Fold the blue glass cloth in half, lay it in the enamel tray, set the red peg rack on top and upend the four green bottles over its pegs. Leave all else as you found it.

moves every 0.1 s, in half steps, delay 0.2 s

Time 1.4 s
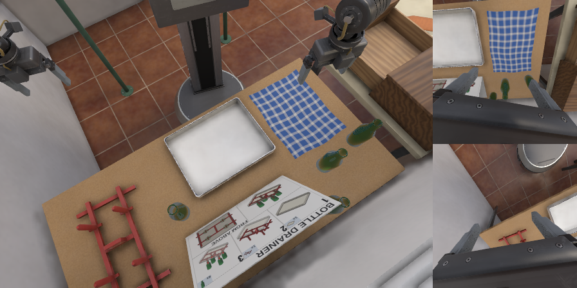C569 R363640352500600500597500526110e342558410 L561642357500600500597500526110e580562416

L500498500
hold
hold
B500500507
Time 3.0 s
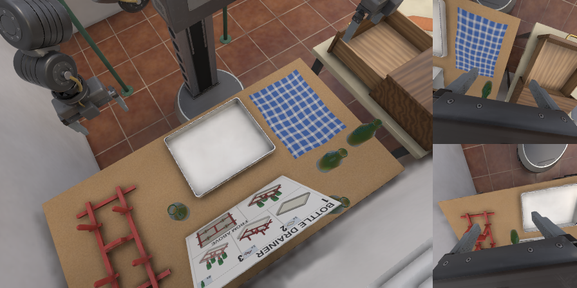C569 R412640324500600500582500557110e371558371 L596642397500600500582500557110e593562459

hold
hold
hold
hold
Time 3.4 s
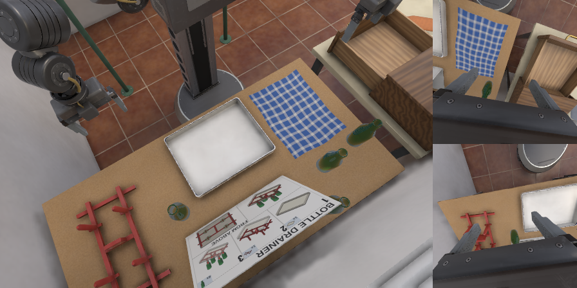C569 R411640324500600500582500557110e371558371 L595642396500600500582500557110e593562459

hold
hold
R514510512505496491460 L495508504500506500460
R534520527510492477460 L491520507500514500460
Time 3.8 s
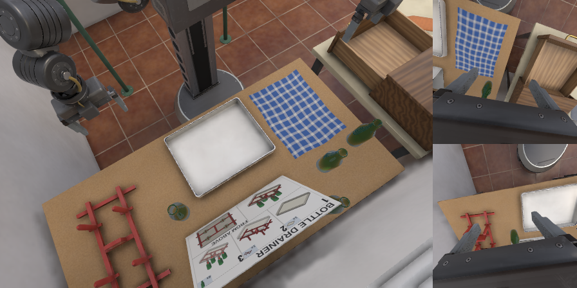C569 R411640324500600500582500557110e371558371 L595642396500600500582500557110e593562459

R555532548518486461460 L486530511500522497460
R574538566521480446460 L480536510500526497460
R591538584525472430466 L474544512500534497460
R609534595523466419500 L472554516500542497469
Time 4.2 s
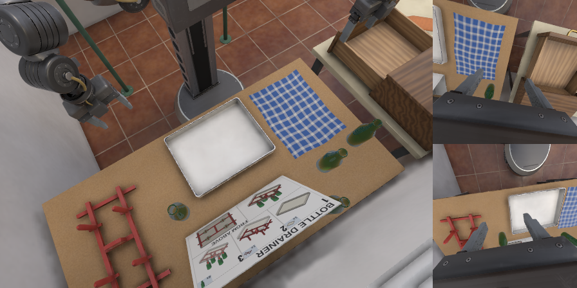C569 R419645331518598509576480562070e364565371 L593646398501600500587499548082e594563459

R619526592518460418500e436706476 L471560518500546497500
R623520584511458426500e476686466 L473560518500546500500e523534497
R611516565504460444500e518680448 L478554517500542500500e522534496
R601514548499466460500e549664436 L484546515500536500500
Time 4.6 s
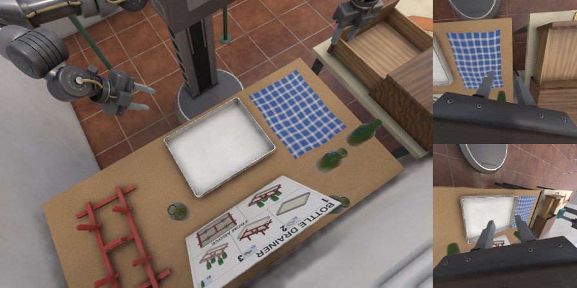C569 R437651347555579528545444569043e348598368 L588655400503600500597497526044e597566459

R592512537494470469500e568636437 L484540512500532500500
R600520541492468476500 L480544513500536500500
R616528549490464480500e630608420 L477550516500542500500
R630536554485460487500e651566414 L475556517500548500500
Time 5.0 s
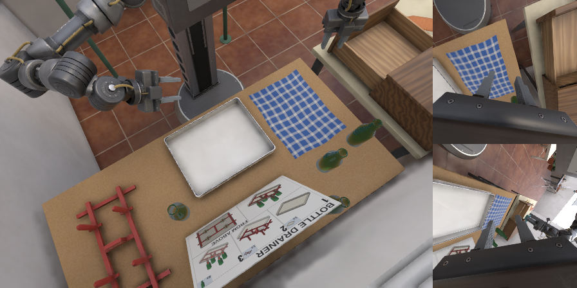C569 R460654358568557545504436576043e355630356 L584666403503600499600497497044e601572458

R630546554480460498500e653518420 L478556514501548502500
R624560556473460508500e664484424 L478556517501550502500
R613572554469464516500e672464435 L476554518501550502500
R602586550464466525500e680442449 L476552518501548502500
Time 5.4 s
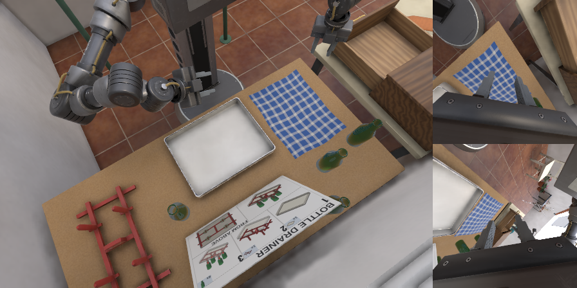C569 R485662369558559556478445580043e383645340 L579677406502600499594497465044e602577456

R594598546456466531500e700420464 L475552517501548502500e508540481
R589604537444466538500e724398488 L477552516501548502500e513552485
R585604528433468541500e744384524 L479550516501546502500e511548484
R578588523430470537500e743378559 L483544513501542502500e506538485
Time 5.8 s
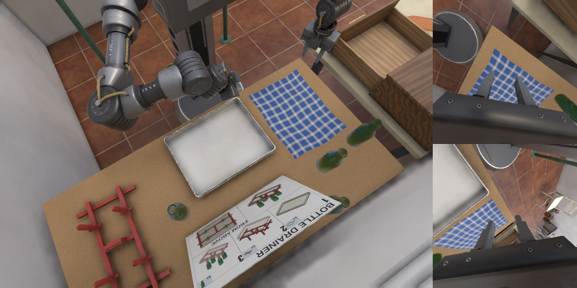C569 R505679379532581550465461585043e419634329 L574687410501600499577498436044e603583452

R568564523434474529500e717384590 L486534511501534502500
R553542522449480519500e668410595 L485526509500526500500
R536524520465486510500e615438583 L488518507500520500500
R519510511481494505500e561470549 L492510503500512500500
